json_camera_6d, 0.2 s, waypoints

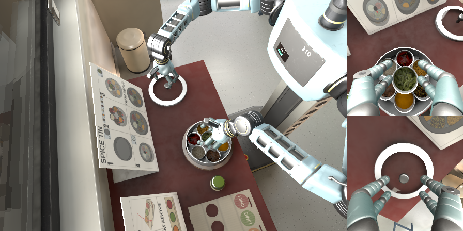R -38 -168 993, 7 43 90, -79 -53 31, 60, tips 19 -38 131, 19 38 131, -19 38 131, -19 -38 131. L 125 78 838, -46 25 85, 25 -88 39, 50, tips 19 33 131, 19 -33 131, -19 -34 131, -19 35 131. Base. Camera 910, -7 -43 -90
{"right": {"position": [-0.038, -0.168, 0.993], "rotation": [-0.614, 0.730, -0.300, -0.786, -0.534, 0.311], "gripper": 0.060, "thumb": [0.019, -0.038, 0.131], "index": [0.019, 0.038, 0.131], "middle": [-0.019, 0.038, 0.131], "ring": [-0.019, -0.038, 0.131]}, "left": {"position": [0.125, 0.078, 0.838], "rotation": [-0.852, -0.394, -0.346, 0.250, -0.884, 0.394], "gripper": 0.050, "thumb": [0.019, 0.033, 0.131], "index": [0.019, -0.033, 0.131], "middle": [-0.019, -0.034, 0.131], "ring": [-0.019, 0.035, 0.131]}, "base": [0.000, 0.000, 0.000]}

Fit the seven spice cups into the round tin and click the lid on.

{"right": {"position": [-0.038, -0.168, 0.993], "rotation": [-0.614, 0.730, -0.300, -0.787, -0.534, 0.311], "gripper": 0.061, "thumb": [0.019, -0.039, 0.131], "index": [0.019, 0.038, 0.131], "middle": [-0.019, 0.038, 0.131], "ring": [-0.019, -0.038, 0.131]}, "left": {"position": [0.125, 0.080, 0.838], "rotation": [-0.851, -0.396, -0.345, 0.250, -0.883, 0.398], "gripper": 0.051, "thumb": [0.019, 0.034, 0.131], "index": [0.019, -0.034, 0.131], "middle": [-0.019, -0.026, 0.130], "ring": [-0.019, 0.027, 0.130]}, "base": [0.000, 0.000, 0.000]}
